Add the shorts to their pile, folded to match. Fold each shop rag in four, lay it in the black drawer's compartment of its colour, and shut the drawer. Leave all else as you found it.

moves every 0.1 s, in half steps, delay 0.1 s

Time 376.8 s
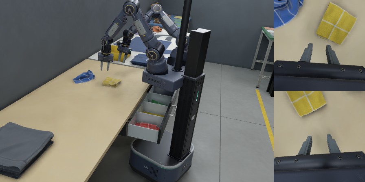C525 R483672759482597487420492559039e547572804 L454674709495599509599504513035e497552681

L439504500492482497500
L439504500494482498500
L439506500495480496500
L439508500495480496500
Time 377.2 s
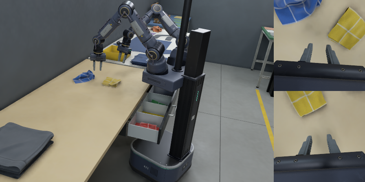C525 R483672759482597487420492559039e548572804 L438675709497600503596502528035e488559687

L440512501495480496500
L443516504494482498500
L447524506497482500500
L449530510500482500500
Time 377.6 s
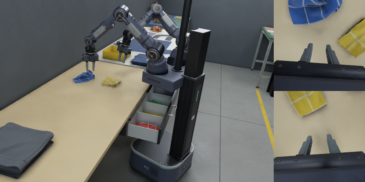C525 R483672759482597487420492559039e548572804 L427678709500600500592500540035e482566691

L450534512500482500500
L452536513500482500500
L456534511500484503500
L461530510500486503500
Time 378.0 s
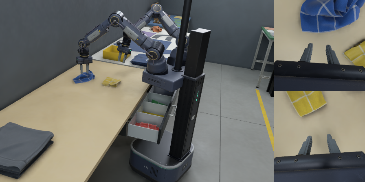C525 R483672759482597487420492559039e548572804 L415686712501600500585500553035e473578696

L468526508499490502500
L477520507500492500500
hold
L499500502
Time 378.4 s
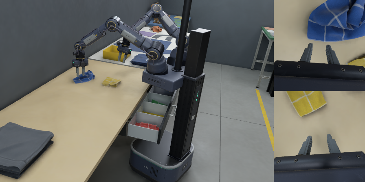C525 R483672759482597487420492559039e548572804 L408691713501600499581500559035e469585698

hold
hold
L499506502
L498516503500502500500
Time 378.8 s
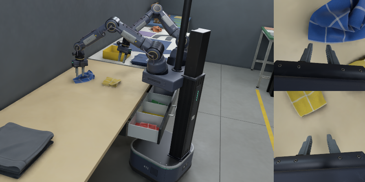C525 R483672759482597487420492559039e548572804 L408691713500600500581500559035e469585698

L495528503500506500500
L492534504500508503500
L493536502500506503500
L496536502500504500500
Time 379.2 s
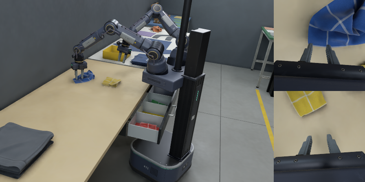C525 R483672759482597487420493559039e548572804 L406699714500600500583500555035e467591699

L499528502500502500500
L502520501
L503508500
hold
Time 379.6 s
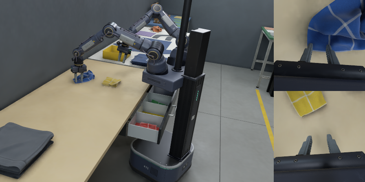C525 R483672759482597487420493559039e548572804 L406703714500600500584500554035e465595699

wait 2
L503500500
L503504500
L503504500
L502504501
